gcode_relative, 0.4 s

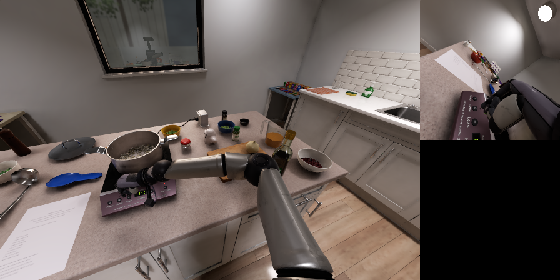R 518 170 1007, 14 40 -90, 31 85 43, 0, tips 18 37 68, 15 39 104, 5 37 62, -8 34 56. Base. Head -19 35. Camera 135 -29 1465, 77 -26 -58, -32 -95 0

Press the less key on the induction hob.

G91 G1 X-0.9 Y0.0 Z-0.7
